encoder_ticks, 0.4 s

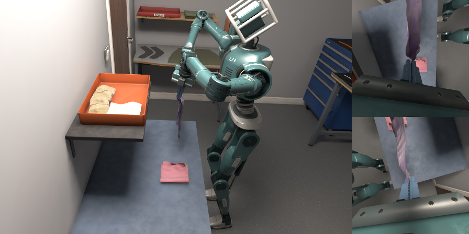R joints 128 47 -138 132 -83 35 -15, 366 -117 299, 15 40 -90, 99 -7 13, 2. L joints 110 47 -96 124 -82 84 145, 386 142 380, 16 -7 -99, -92 35 -17, 2. Torso joints 491. Base. Camera 463 1308 1028, -5 -83 -56, -100 2 6
3505,2578,482,3546,1101,2448,1882,2,3297,2586,958,3459,1117,3001,3702,2,491,0,0,2048

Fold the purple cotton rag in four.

3522,2549,596,3540,1120,2621,1937,0,3288,2618,951,3489,1097,2985,3712,0,491,0,0,2048
